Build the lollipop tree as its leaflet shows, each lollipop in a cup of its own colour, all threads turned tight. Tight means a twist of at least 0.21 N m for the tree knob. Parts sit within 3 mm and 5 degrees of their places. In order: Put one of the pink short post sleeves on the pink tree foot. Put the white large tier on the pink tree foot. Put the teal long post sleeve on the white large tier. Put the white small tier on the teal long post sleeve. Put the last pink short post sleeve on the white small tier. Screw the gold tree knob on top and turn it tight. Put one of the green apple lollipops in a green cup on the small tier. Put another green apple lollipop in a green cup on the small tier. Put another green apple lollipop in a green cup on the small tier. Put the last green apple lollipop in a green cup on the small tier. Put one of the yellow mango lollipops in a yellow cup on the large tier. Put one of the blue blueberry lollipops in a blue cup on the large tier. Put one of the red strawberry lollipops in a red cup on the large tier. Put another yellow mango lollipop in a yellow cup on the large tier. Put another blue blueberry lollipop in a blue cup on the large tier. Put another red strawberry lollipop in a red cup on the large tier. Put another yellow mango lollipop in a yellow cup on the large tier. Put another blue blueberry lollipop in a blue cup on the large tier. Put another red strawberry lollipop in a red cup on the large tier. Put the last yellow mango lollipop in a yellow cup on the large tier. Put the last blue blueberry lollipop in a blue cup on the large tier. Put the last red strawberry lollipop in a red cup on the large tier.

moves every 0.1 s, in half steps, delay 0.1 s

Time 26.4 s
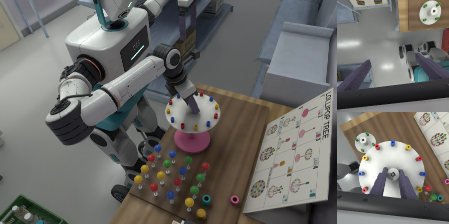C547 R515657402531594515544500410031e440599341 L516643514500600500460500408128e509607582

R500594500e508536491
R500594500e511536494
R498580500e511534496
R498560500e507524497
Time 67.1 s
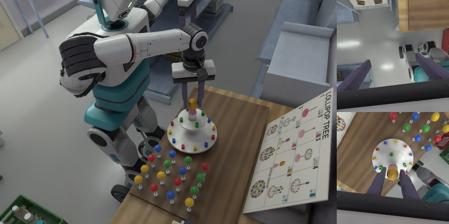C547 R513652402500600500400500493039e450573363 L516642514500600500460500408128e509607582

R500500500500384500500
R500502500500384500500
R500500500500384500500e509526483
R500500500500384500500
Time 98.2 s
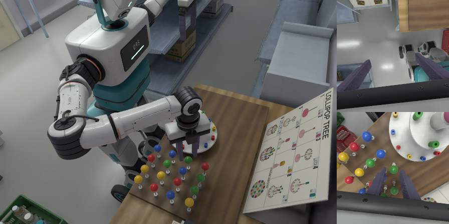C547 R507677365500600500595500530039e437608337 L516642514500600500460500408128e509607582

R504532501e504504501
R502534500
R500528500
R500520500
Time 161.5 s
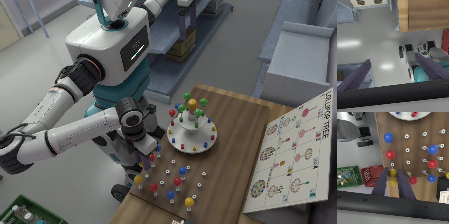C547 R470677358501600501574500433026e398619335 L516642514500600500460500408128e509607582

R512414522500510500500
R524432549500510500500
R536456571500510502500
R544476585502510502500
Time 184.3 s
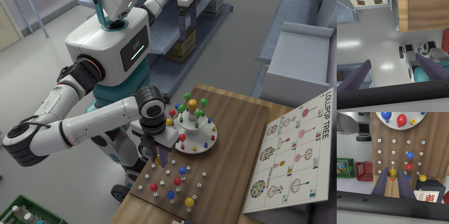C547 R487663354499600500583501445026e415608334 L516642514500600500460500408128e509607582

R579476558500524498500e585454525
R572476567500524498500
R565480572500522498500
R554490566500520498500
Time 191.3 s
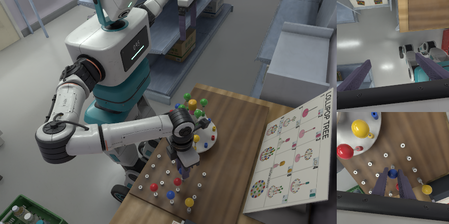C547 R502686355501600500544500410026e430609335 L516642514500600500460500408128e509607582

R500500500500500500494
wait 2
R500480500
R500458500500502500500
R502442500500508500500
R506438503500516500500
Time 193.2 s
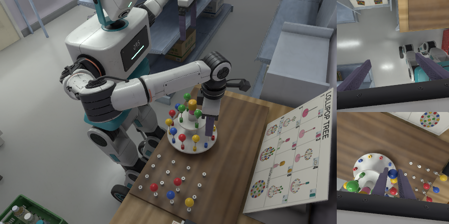C547 R526661381501600500475500403026e457593351 L516642514500600500460500408128e509607582

R498534510502510500500
R500532502502506500500
R500520498
hold
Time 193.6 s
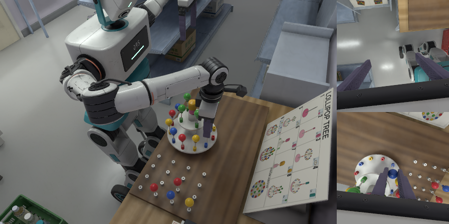C547 R526667383500600501468501405026e458595351 L516642514500600500460500408128e509607582

R500500500
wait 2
R498502500
R496504499
R496504499
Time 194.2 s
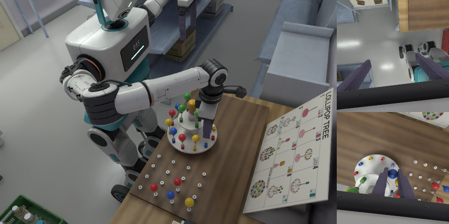C547 R526668383500600501468501405026e457595351 L516642514500600500460500408128e509607582

R498504500
R500510500
R500516500
R500522500
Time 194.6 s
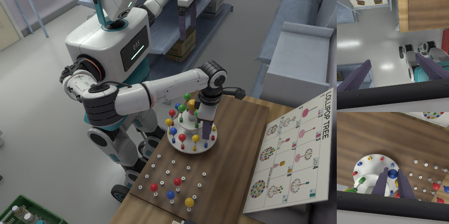C547 R525670383500600501468501405026e457596350 L516642514500600500460500408128e509607582

R500524500
R500516500e500500500
R500506500
hold
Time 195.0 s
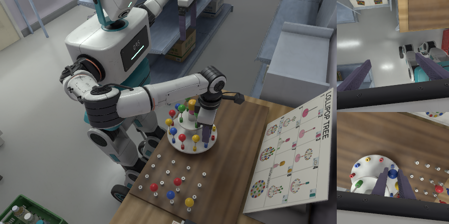C547 R525674383500600501468501405026e458597350 L516642514500600500460500408128e509607582

hold
R500500500500500500510
hold
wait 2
R500496500
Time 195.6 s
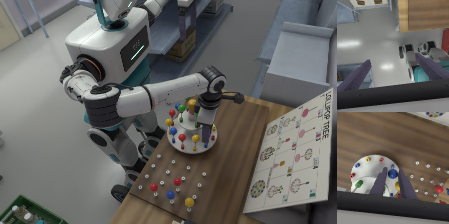C547 R525674383500600501468501405037e458597350 L516642514500600500460500408128e509607582

R500476500
R500452500500498500500
R501434494500490500500
R503430484498480500500
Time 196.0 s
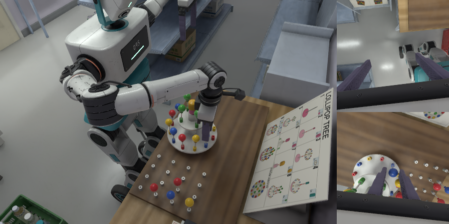C547 R525669383500600501468501405036e457595351 L516642514500600500460500408128e509607582

R508450465498474500500
R508478443500474500503
R493500426500476500500
R471510420500476500500
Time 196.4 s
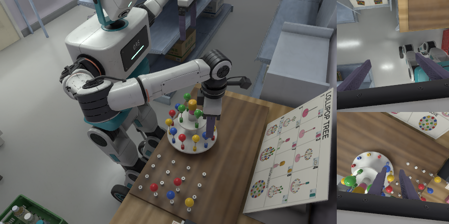C547 R526658375501600500486500401036e455593350 L516642515500600500460500408128e509607582

R454514427500472500500e447512466
R444514438498468500500
R435514442498466500500
R427516439498466502500
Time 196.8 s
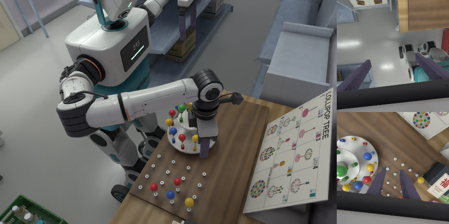C547 R519660361501600501504501400039e443597343 L516642514500600500460500408128e509607582

R427520443500468502500
R435526454500470500500
R455542468500472500500
R473556481500476502500
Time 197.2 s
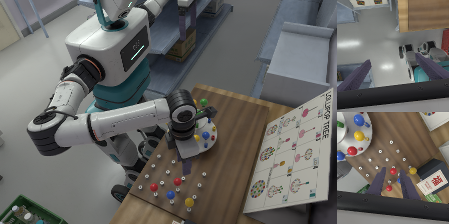C547 R502665347501600500532500405039e427604336 L516642514500600500460500408128e509607582

R489552492498484502500
R496540497
R500522500500498500500
hold
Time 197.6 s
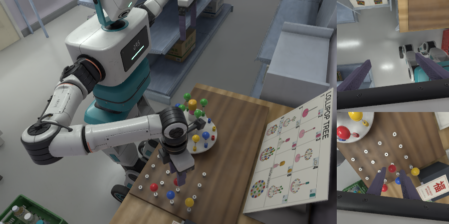C547 R498676344501600499544499410039e423609334 L516642514500600500460500408128e509607582

hold
hold
R500512502
R500526502e502500500
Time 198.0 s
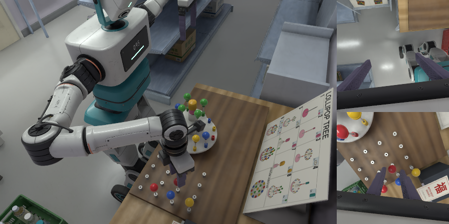C547 R498677344501600500544499410039e423609334 L516642514500600500460500408128e509607582

R500534502
R500532502
R500528502
R500520500
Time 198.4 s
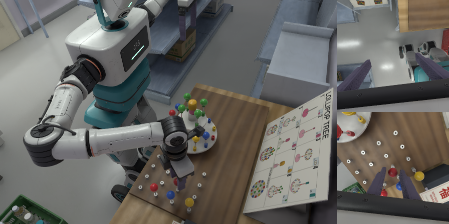C547 R498684345501600500544499410039e423610334 L516642514500600500460500408128e509607582

R500510500
hold
hold
R500500500500500500482
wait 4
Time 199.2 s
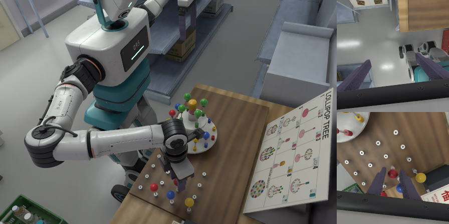C547 R498686345501600499544499410039e423611334 L516642514500600500460500408128e509607582

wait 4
R500500500500500500494
hold
hold
R500480500
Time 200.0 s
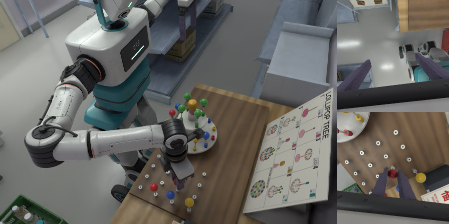C547 R498686345501600499544499410026e423611334 L516642514500600500460500408128e509607582

R500456500
R502440500500496500500
R510434502500490500500
R530440513500484502500
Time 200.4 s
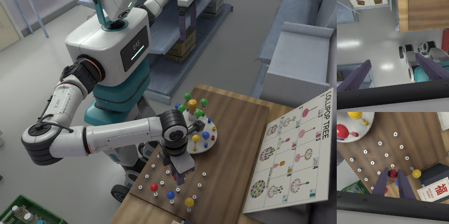C547 R498676345501600500546499411026e423609334 L516642514500600500460500408128e509607582

R556452526500480502500
R579468536500478500500e581466526
R588480544500478500500
R591486550500476500500
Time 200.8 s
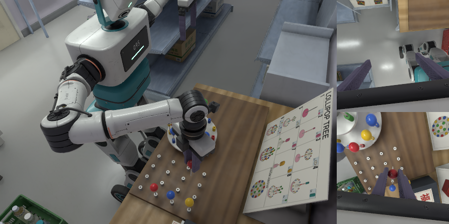C547 R512666351500600500560500420026e435602338 L516642514500600500460500408128e509607582

R588488556500474498500
R580486565500472498500
R571484573500472498500
R552486586500474498500
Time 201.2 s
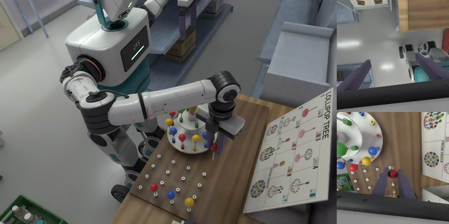C547 R531663365499600500575501434026e456600348 L516642514500600500460500408128e509607582

R533486593500476498500
R506488592500478498500e523482528
R485494585500482500500
R482508560500484500500
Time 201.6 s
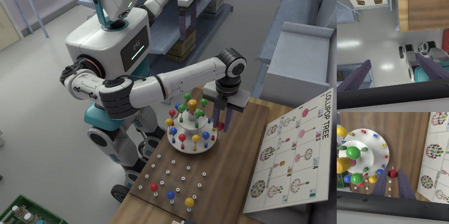C547 R536660385500600500585500448026e466597357 L516642514500600500460500408128e509607582

R486524534502488500500
R493534515502492500500
R497534504
R500522500
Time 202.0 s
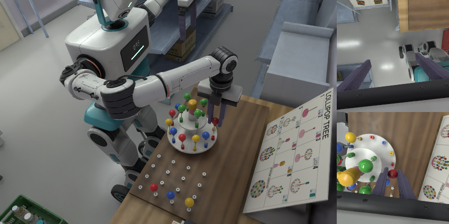C547 R533666392500600500589500455026e467598357 L516642514500600500460500408128e509607582

hold
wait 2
R500502502
R499504504
hold
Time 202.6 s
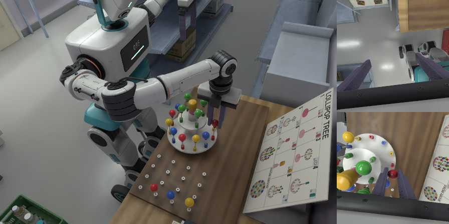C547 R533668392500600500589500455026e467599357 L516642514500600500460500408128e509607582

R500504500
R500510500
R500518500
R500522498
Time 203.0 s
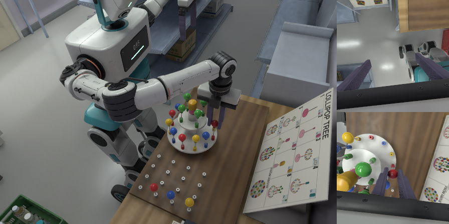C547 R533669392500600500589500455026e467600357 L516642514500600500460500408128e509607582

R500524498
R500516500
hold
R500500500
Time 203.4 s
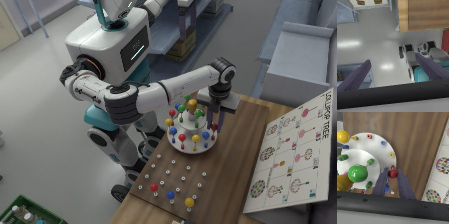C547 R533674392500600500589500455026e467602356 L516642514500600500460500408128e509607582

hold
R500500500500500500510
hold
hold
hold
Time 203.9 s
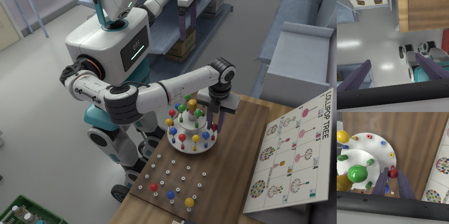C547 R533674392500600500589500455035e467602356 L516642514500600500460500408128e509607582

R500494500
R500474500
R500450498
R501434492500502500500
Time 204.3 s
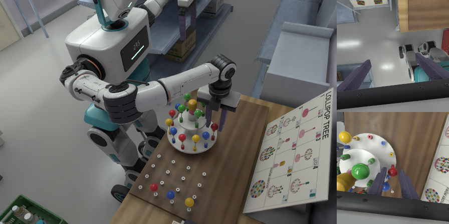C547 R533670392500600500589500455036e467601356 L516642514500600500460500408128e509607582

R505430481500506500500
R511452451500508500500
R511480423500508500503e488496490
R498502404500506500500e476504476
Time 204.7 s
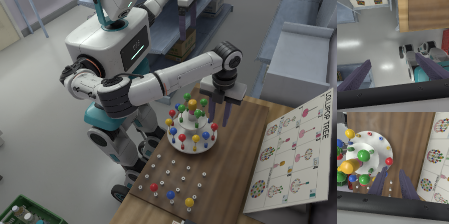C547 R535658384500600500587500451036e465596357 L516642515500600500460500408128e509607582

R479510399500506500500e462510463
R463512398500508500500
R454512401498510500500
R449512406498510500500
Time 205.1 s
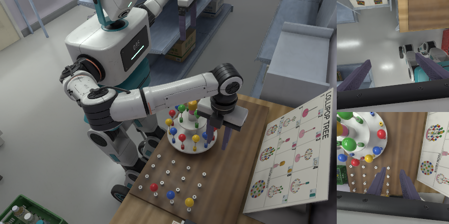C547 R531659365500600501585500447039e457598349 L516642514500600500460500408128e509607582

R445512409500510502500
R441512409500510502500
R440512411500510500500
R445514419500510500500e445510478
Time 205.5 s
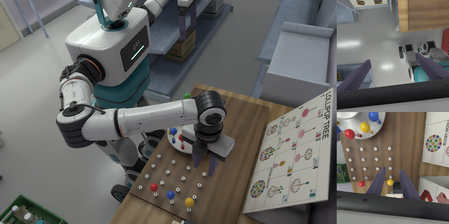C547 R518662344500600500580500441039e443602341 L516642514500600500460500408128e509607582

R451522431498508502500
R466538451498506502500
R478554472500506500500
R490554486
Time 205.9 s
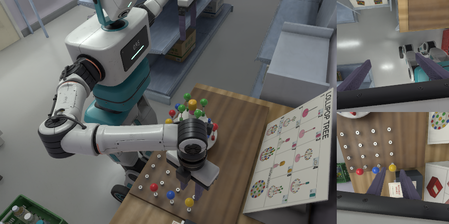C547 R508668329500600500577500436039e433606337 L516642514500600500460500408128e509607582

R497542495500502500500
R500522500
hold
hold
